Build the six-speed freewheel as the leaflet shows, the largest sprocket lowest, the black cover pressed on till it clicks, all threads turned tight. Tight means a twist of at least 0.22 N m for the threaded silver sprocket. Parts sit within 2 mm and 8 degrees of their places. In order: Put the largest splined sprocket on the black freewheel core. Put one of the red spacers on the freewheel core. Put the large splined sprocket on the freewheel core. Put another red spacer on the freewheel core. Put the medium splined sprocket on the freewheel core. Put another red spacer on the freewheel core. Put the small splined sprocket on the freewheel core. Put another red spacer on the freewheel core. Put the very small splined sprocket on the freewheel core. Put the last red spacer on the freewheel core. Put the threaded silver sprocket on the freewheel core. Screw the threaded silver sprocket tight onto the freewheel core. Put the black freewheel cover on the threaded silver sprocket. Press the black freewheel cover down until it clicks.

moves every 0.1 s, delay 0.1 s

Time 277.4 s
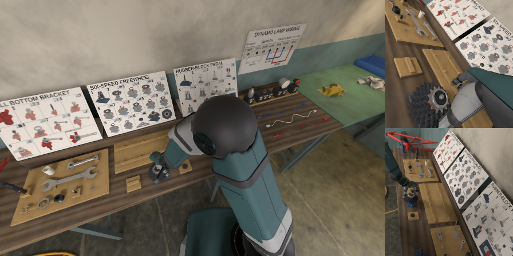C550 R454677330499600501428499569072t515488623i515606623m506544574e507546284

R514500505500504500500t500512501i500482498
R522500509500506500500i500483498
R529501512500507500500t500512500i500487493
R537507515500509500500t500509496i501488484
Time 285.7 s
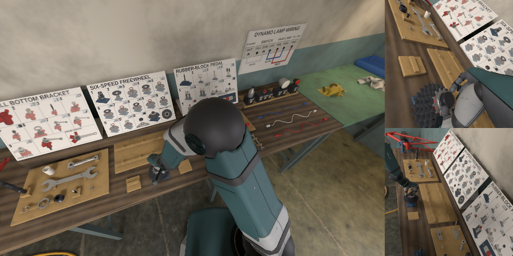C550 R451680329501600502424500565024t516520607i517573607m506544567e503549286

R500499500m500499505
R500494500499502501500m500499504
R501490501498504501500
R501492501
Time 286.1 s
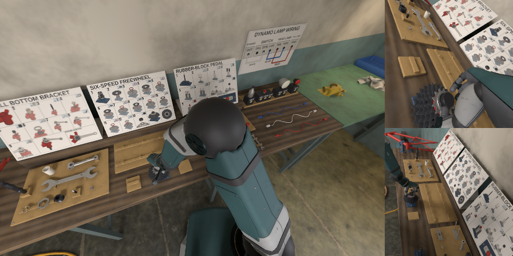C550 R451679329501600501425500566023t516520606i517573607m506543573e504548285

Rm500500501
R500500500500500500500
hold
Rt501505500i501495500
hold
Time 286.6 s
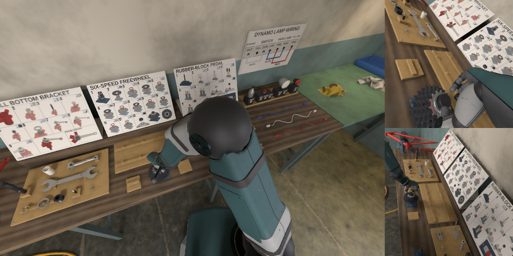C550 R451678330500600500426500568023t516520606i517573607m506543574e505547284

hold
Rt500502500i500495500
Rt500502500
Ri500496500
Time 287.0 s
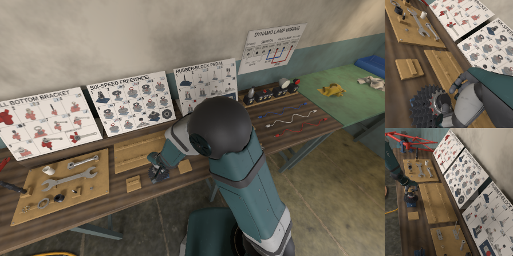C550 R451678330500600500426500568015t517525606i518568607m506543574e505547284

Rt500503500i500495500
Rt501503500
Rt501504500i501495500
Rt501504500i501495500
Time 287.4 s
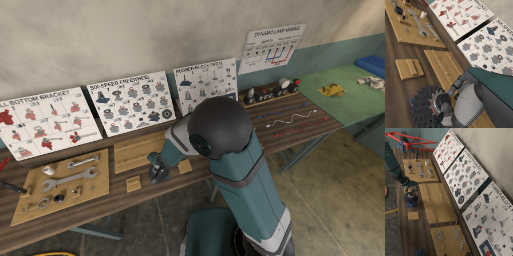C550 R451678330500600500426500568009t517528606i518562608m506543574e505547285

Ri501495500
Rt500503500i500495500
Rt499503500i500495500
Rt499504500i500495500
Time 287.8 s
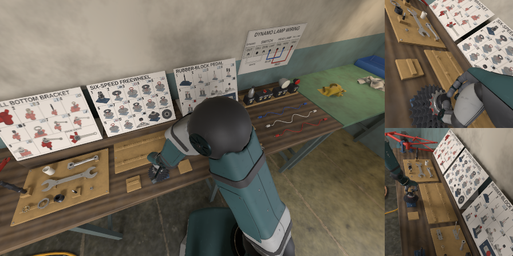C550 R451678330500600500426500568002t518532606i519557608m506543574e505547284

Rt500504500i501496500
Rt500504500
Rt500503500
Rt500503500i500499500
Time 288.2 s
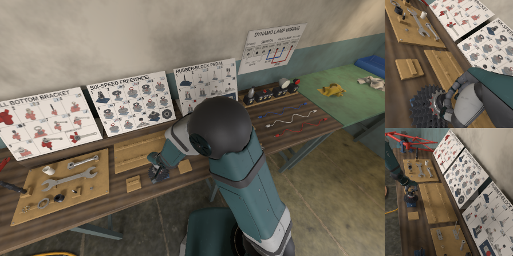C550 R451678330500600500426500568000t517537606i519552608m506543574e505547284

Rt500504500
Rt500505500
Rt500502499i500497499
Ri500497498m500500498
R500501500t501502498m500500497
